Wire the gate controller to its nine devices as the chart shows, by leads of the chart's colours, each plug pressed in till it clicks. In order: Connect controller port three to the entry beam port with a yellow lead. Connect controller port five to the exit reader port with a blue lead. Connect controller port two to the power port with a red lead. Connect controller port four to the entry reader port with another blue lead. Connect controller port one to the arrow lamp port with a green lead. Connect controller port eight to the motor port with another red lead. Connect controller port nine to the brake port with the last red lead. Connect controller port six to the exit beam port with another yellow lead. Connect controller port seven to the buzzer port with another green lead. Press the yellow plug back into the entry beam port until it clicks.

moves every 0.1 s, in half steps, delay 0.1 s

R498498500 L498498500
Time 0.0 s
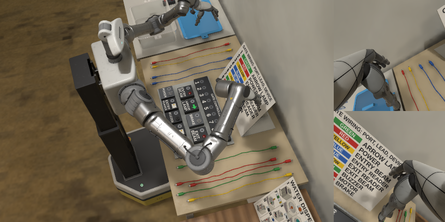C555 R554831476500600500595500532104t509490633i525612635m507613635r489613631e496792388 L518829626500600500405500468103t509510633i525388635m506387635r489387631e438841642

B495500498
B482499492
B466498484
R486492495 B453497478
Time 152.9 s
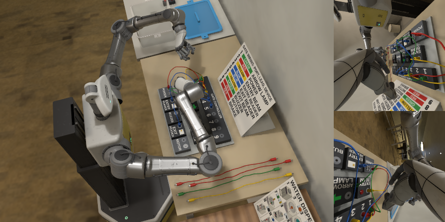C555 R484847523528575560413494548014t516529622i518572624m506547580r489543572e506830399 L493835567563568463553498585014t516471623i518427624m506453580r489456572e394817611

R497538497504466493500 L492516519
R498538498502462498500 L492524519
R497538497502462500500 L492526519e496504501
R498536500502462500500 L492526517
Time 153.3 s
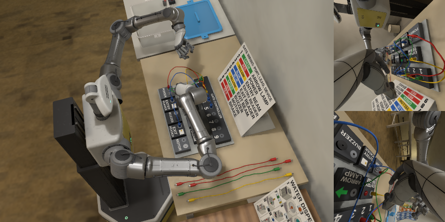C555 R483856523517570569403500523014t516529622i518572624m506547580r489543572e505837400 L492839572563568463553498585014t516471623i518427624m506453580r489456572e391818612

R498536500500462500500 L493526515
R498538502500462498500 L497528512
R497538503500462498500 L500530508
R498540508500466500500 L503532503
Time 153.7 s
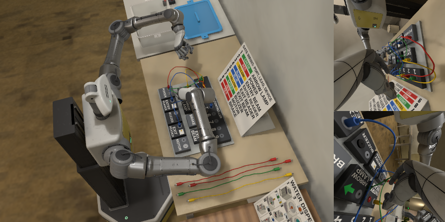C555 R482863524500569572400500499014t516529622i518572624m506547580r489543572e504842405 L491844575563568463553498585014t516471623i518427624m506453580r489456572e390819612

R496542509500470500500 L504536499
R495542511500482500500 L507536495
R496538509 L508530492
R497522505 L506516491
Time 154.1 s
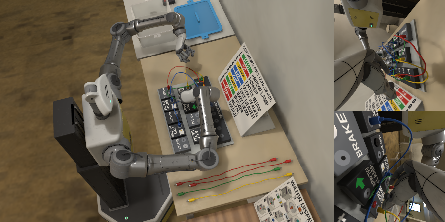C555 R481872526484569571402500479014t516529622i518572624m506547580r489543572e501847413 L492852576563568462553498585014t516471623i518427624m506453580r489456572e391823612

hold
L498498498
hold
R498500498
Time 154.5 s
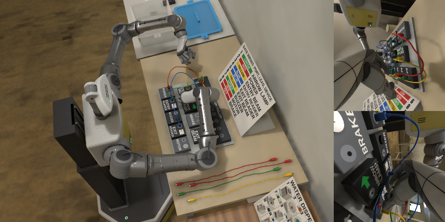C555 R481875527484569571402500479014t516529622i518572624m506547580r489543572e501849414 L494854575563568463553498585014t516471623i518427624m506453580r489456572e392824612

hold
hold
hold
hold
R496476499495514503500t500501500
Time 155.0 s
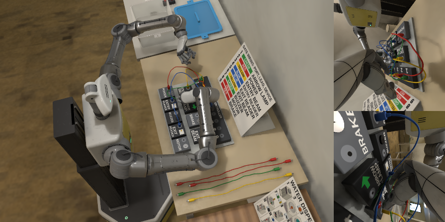C555 R481875527485569571402500479014t516529622i518572624m506547580r489543572e501849414 L494854575563568463553498585014t516471623i518427624m506453580r489456572e392824612

R494452499490528508500t500505499i500495498m500500499r500501499
R495438497490536510500t500502500i500498500m501500500
R497438497490536510500t500504499i500496499r500500499
R496438499490536510500t500508497i501492497m500500498r500500497e513450487
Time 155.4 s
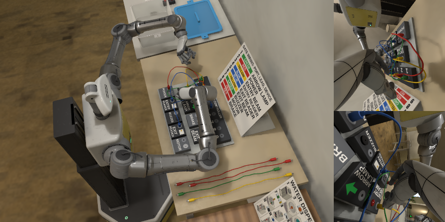C555 R481865527496574567400493502010t517532622i518570623m507547580r489544571e503843410 L494854575563568463553498585014t516471623i518427624m506453580r489456572e392824612

R494440499490536510500t500499500i500499500m499500500r500500501e513444489
R494440499490536510500r500500501e510446490
R496438499490536510500t499495502i499504502e508448492
R496438499490536510500
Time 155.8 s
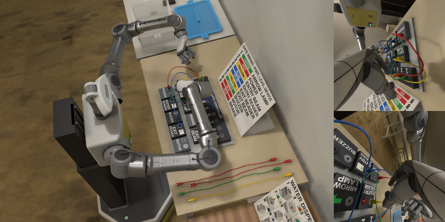C555 R481854527506579561404488525008t517533622i518568623m506547580r489544571e505833407 L494854575563568463553498585014t516471623i518427624m506453580r489456572e392825612

R494440499488538510500
R494440499488536510500
R492440498490536510500
R486444499490536510500
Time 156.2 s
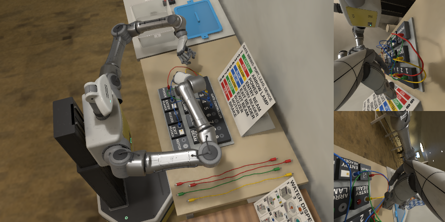C555 R480842527516585551415485551010t517532622i518569624m506547580r489544571e506820406 L494854575563568463553498585014t516471623i518427624m506453580r489456572e392825612

R480452498490538510500
R472486496490538510500
R469522493488536510500
R471546493488536510500
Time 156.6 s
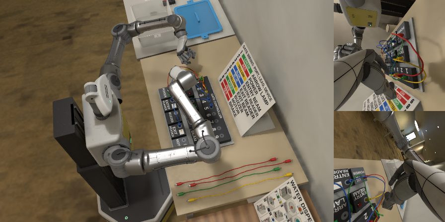C555 R476836527521590538433485573010t517532622i518569624m506547580r489544571e506808406 L493854575563568463553498585014t516471623i518427624m506453580r489456572e392825612

R476552497490536510500
R480554498490536510500
R484554496488536510500
R486556497488536510500
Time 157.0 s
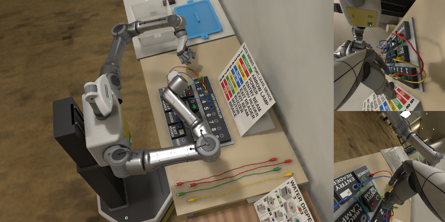C555 R472847526523594524455488589010t517532622i518569624m506547580r489544571e506812410 L494854575563568463553498585014t516471623i518427624m506453580r489456572e392825612

R488554497488536510500
R488556497488536510500
R490556498490536508500
R494556499490536508500
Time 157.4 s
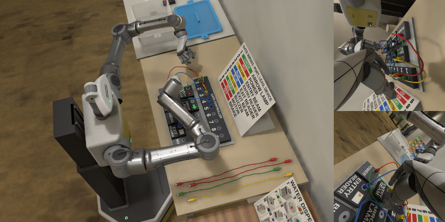C555 R470860525520598509481495598010t517532622i518569624m506547580r489544571e505819416 L494854575563568463553498585014t516471623i518427624m506453580r489456572e392825612

R498554500490534508500
R504550499493520505500
R507542497
R505524497
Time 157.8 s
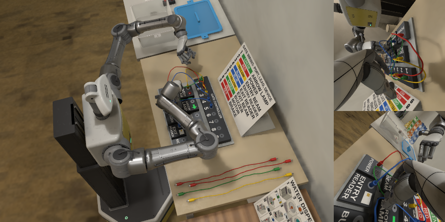C555 R471871525516599500500500600010t517532622i518569624m506547580r489544571e504826421 L493854575563568463553498585014t516471623i518427624m506453580r489456572e392825612

hold
hold
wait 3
R498496498
R498496498500502500500
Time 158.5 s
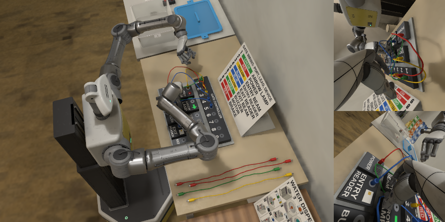C555 R471873525517599500499500600010t517532622i518569624m506547580r489544571e504828420 L494854575563568463553498585014t516471623i518427624m506453580r489456572e392825612

hold
R497498497500500500500
hold
R498500500
R495508503
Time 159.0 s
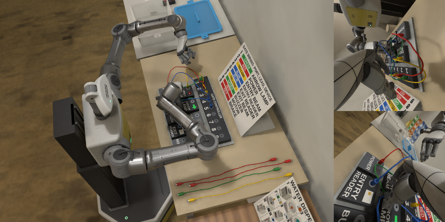C555 R471872525516599500500500600010t517532622i518569624m506547580r489544571e504828420 L494854575563568463553498585014t516471623i518427624m506453580r489456572e392825612

R492518506
R493522505
R496522501
R498518498
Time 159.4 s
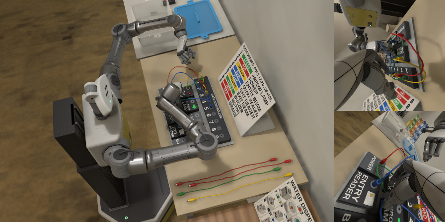C555 R470876526516599500500500600010t517532622i518569624m506547580r489544571e503832422 L494854575563568463553498585014t516471623i518427624m506453580r489456572e392825612

R498514498
R498508498
R498502498
hold
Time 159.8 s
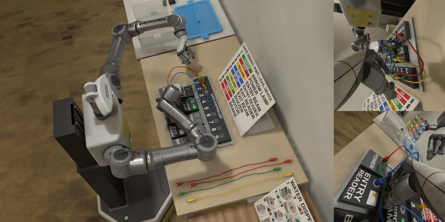C555 R470879526516599500500500600010t517532622i518569624m506547580r489544571e503833422 L494854575563568463553498585014t516471623i518427624m506453580r489456572e392825612

hold
Rt500504500i500497500
Rt501505500i501495500
Rt501505500
Rt501505500i501495500m500501501
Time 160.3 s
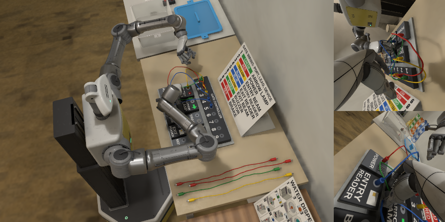C555 R470879526516599500500500600004t517536622i519565624m506546580r489544571e503833422 L494854575563568463553498585014t516471623i518427624m506453580r489456572e392825612

Rt501505500i500495500
Rt501505500i500495500
Rt501505500i500495500
Rt501505500i501495500
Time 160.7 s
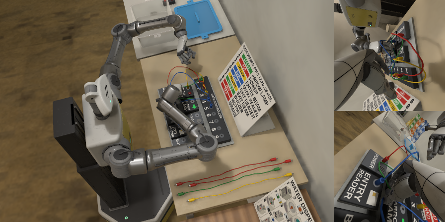C555 R470879526516599500500500600000t518541623i519561624m506547580r489544571e503833422 L494854575563568463553498585014t516471623i518427624m506453580r489456572e392825612

Rt501505500i501495500
Rt501506500i501494499
Rt501507499i500494498
Rt501508497i501492496m500500499
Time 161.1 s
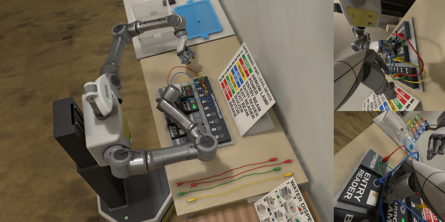C555 R470879526516599500500500600000t518543624i520559625m506547580r489544571e503833422 L494854575563568463553498585014t516471623i518427624m506453580r489456572e392825612

Rt502517492i503483490m500500497r500500497
Rt503525486i505476484m500500496
Rt504527485i506475482r500500497
Rt503524487i505477484m500500497r500500497
